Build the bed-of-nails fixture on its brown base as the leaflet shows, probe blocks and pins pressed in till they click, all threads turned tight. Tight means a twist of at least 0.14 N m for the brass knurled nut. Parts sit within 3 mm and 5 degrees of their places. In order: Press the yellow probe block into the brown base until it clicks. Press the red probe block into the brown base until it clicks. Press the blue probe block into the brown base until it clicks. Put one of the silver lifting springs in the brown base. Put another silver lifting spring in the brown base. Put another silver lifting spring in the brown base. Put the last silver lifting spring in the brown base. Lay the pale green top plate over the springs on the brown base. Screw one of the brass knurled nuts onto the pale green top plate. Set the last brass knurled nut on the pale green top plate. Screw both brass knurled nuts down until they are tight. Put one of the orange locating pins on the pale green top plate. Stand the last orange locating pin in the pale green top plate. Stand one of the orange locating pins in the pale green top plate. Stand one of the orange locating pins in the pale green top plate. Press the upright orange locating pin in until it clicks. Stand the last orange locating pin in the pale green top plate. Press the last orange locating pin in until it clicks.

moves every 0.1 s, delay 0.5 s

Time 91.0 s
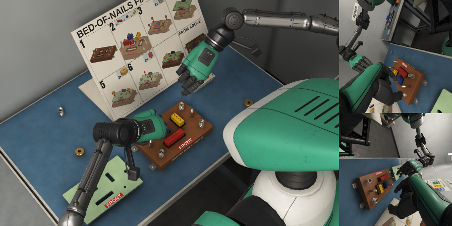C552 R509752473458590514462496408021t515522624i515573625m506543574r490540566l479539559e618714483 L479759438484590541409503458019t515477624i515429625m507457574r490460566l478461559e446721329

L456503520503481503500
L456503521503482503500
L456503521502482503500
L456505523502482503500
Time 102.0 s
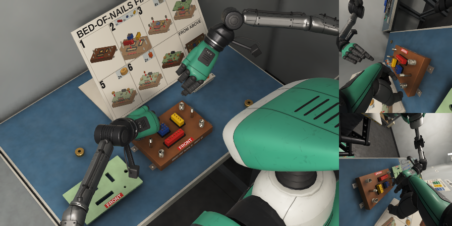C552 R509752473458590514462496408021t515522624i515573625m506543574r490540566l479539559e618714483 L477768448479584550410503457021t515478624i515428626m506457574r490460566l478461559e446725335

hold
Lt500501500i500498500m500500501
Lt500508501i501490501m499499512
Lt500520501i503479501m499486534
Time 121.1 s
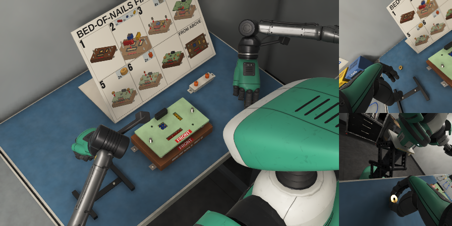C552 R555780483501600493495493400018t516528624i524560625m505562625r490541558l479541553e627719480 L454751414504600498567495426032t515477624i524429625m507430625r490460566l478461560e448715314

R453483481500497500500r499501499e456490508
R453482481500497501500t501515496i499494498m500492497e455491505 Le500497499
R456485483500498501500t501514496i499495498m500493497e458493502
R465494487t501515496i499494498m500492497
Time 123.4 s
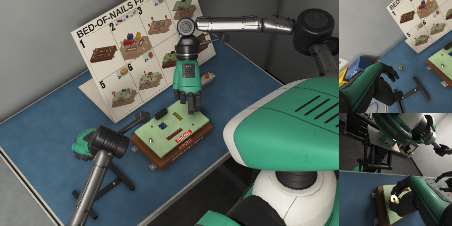C552 R512766467502600493504493400018t515528625i524560626m507562625r490542556l478542551e589715487 L454751414504600498567496426032t515477624i524429625m507430625r490460566l478461560e448714314

R501500500500516500500
R501501500500519500500t502514496i499493498m499491497
R501501500500520500500t503516495i498493497
R501500500500520500500t503514496e520498500
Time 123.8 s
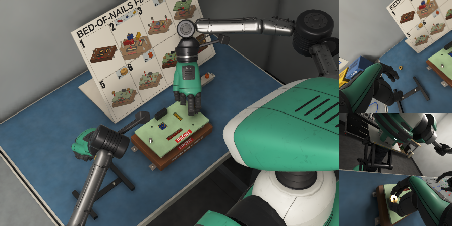C552 R512768467502600494503494400018t515528625i524560626m507563625r490542556l478542551e589716487 L454751414504600498567496426032t515477624i524429625m507430625r490460566l478461560e448714314

R501500501499520500500t503516495m500490496
R501500501499520501500t503517495i499492498
R501500501500520501500t502517495
R501500500500520500500i499491497
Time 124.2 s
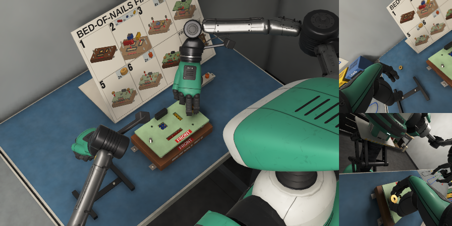C552 R512768467500600494481494402018t515529624i524560625m506563626r490542556l478542551e597716487 L454751414504600498567496426032t515477624i524429625m507430625r490460566l478461560e448714314

R501500500500520500500e519496496
R501501501500520500500
R501500501500520500500
R502501501500520500500
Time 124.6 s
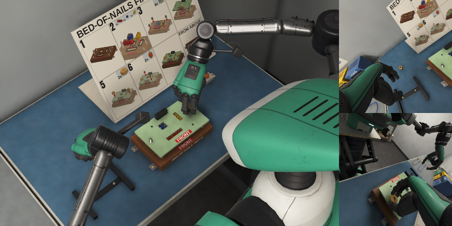C552 R512768467498600494454493412018t516529624i524561625m506563626r490542556l478542551e605716486 L454751414504600498567496426032t515477624i524429625m507430625r490460566l478461560e448715314

R501501501500518500500
R501500501500511500500
R502500501500505500500
Rm500488495
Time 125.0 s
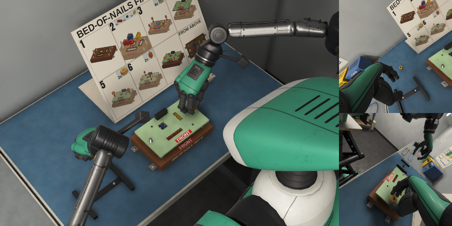C552 R512768467496600495430493429017t515529624i524560625m506563626r490542556l478542551e613715485 L454751414504600498567496426032t515477624i524429625m507430625r490460566l478461560e449714314

hold
Rt502512497i498493498m499491497
Rt501504499i499498499m499497499
Rt500499500i500501500m500501500
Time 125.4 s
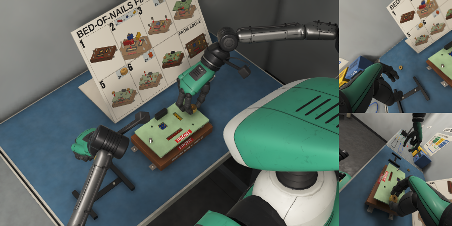C552 R512768467495600495417493445017t515530624i524560625m506563626r490542556l478542551e617715484 L454751414504600498567496426032t515477624i524429625m507430625r490460566l478461560e449714314

R501501501t500499500i500501500m500501500
Rt500498500i500501500m500501500
Rt500497500i500501500m500502500
Rt500494500i500506499m500505499r500499501l500499501
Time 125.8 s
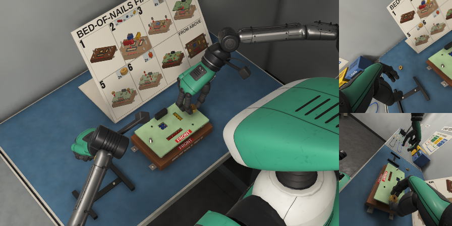C552 R512768467495600495416493446018t515529624i524561625m506564626r490542556l478542551e617715483 L454751414504600498567496426032t515477624i524429625m507430625r490460566l478461560e449714314

Rt500493500i500511499m500509499r501497503l500499504
Ri499510499m500506499r500498506l500499503
Ri499505500l501499505
R500499500500499500500i500500501r500500503l501499504
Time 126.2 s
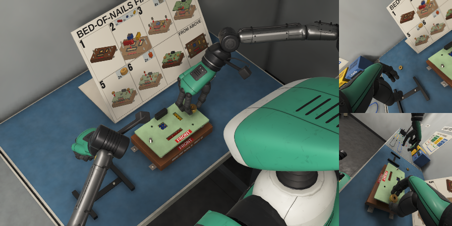C552 R513768467495600495416493446023t515527624i524564626m506567626r490542556l478542551e617715483 L454751414504600498567496426032t515477624i524429625m507430625r490460566l478461560e449714314

R501500501498498502500i500499501m500499500r500500502l501499504
R502502502497497504500r500500502l500500502
R503503502496497506500r500500502l500500502
R503502502495497506500r500500502
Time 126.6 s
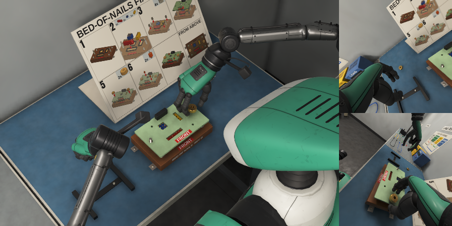C552 R513768467495600495416493446039t515521624i524574625m506574625r490540561l478540555e617715484 L454751414504600498567496426032t515477624i524429625m507430625r490460566l478461560e449714314

R503502503495497506500r500500502
R502502503496496506500
R503503502496496506500
R503503502496497505500
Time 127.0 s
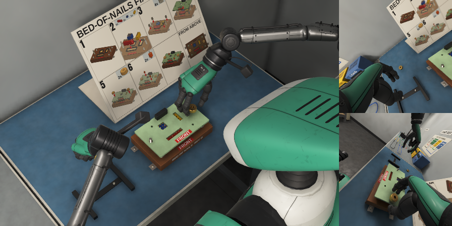C552 R513769467490599491419487443038t515520624i524574626m506573625r490540564l478539559e619716483 L454751414504600498567496426032t515477624i524429625m507430625r490460566l478461560e449714314

R503503503495497505500
R503503502495496506500
R502502502496497506500
R502502503497498505500
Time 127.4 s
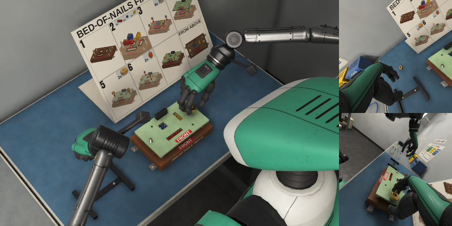C552 R514770468482597484424476440038t515520624i524574626m506573625r490540566l478539560e621719482 L454751414504600498567496426032t515477624i524429625m507430625r490460566l478461560e449714314

R498502507i500498499
R495501510499499500500m500497499
R495500513m500496499
R497500516i498494499m500499500
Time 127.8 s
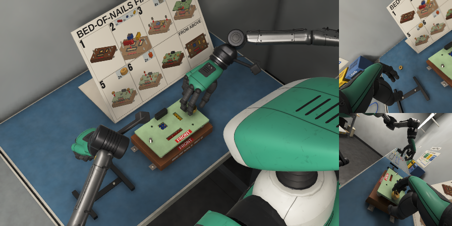C552 R514771469475594477429466438040t515520624i524574626m506575625r490540566l479539560e622720482 L454751414504600498567496426032t515477624i524429625m507430625r490460566l478461560e449714314

R503500516i498491499
R510499512i498488499
R515499506i499487499
R517500499i500487499
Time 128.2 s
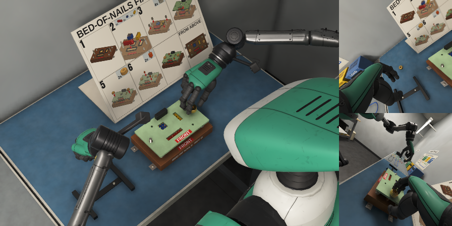C552 R513771471474593474431463438041t515520624i525579626m506573625r490540566l479539560e620721482 L454751414504600498567496426032t515477624i524429625m507430625r490460566l478461560e449714314

R516500491500499500500i501491499
R513500487
R510499488i502502500
R509501487i502506501m501502501
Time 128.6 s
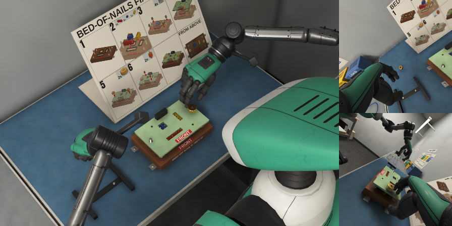C552 R515771477473593475430463439039t515520624i521574625m506573625r490540566l479539560e621721482 L454751414504600498567495426032t515477624i524429625m507430625r490460566l478461560e448714314

R506501484i501507501
R503501483m502507502
R496502484m502510503
R490502488m501511503
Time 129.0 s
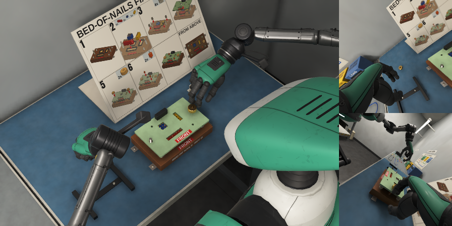C552 R520771474473593475430463439033t515520624i523566624m505569624r490540566l479539560e627721480 L454751414504600498567496426032t515477624i524429625m507430625r490460566l478461560e449714314

R485501494m500511502
R484500501e487497507
R486499507
R489499510m499500500
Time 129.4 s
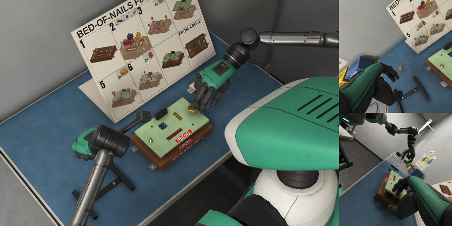C552 R522771468473593474431463438036t515520624i524573625m507568624r490540566l479539560e629721478 L454751414504600498567496426032t515477624i524429625m507430625r490460566l478461560e449714314

R490500511m499497500
R491500511m499496500
R494500514m500495499
R498500516i499495499
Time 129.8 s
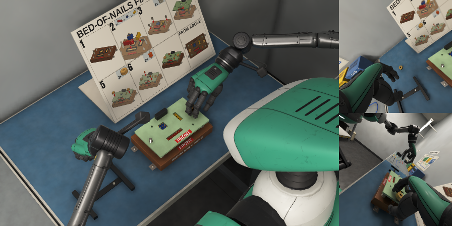C552 R516772467473593474431463438041t515520624i524573625m507580626r490540566l479539560e624720481 L454751414504600498567495426032t515477624i524429625m507430625r490460566l478461560e448715314

R504500515i498492499
R510500511i499489499m500499500
R515500505i500488499
R517500498i501487498
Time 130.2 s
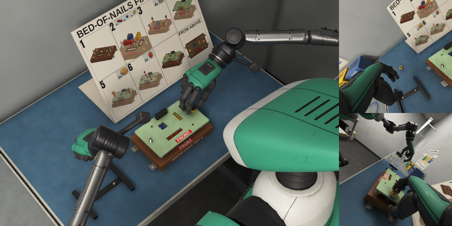C552 R513772472474593474431463438043t515520624i525579626m506576626r490540566l479539560e619721483 L454751414504600498567496426032t515477624i524429625m507430625r490460566l478461560e448715314

R516500491i501492499
R514501487i502497500
R511500488i501502501
R510501486i501505500
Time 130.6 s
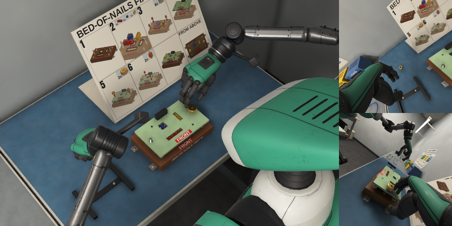C552 R514772477473593475430463439039t515520624i522575626m506574625r490540566l479539560e621721482 L454751414504600498567495426032t515477624i524429625m507430625r490460566l478461560e448715314

R507501484i500505500
R502502483m501506502
R496502484i500502501m501509503
R490502487m501511503
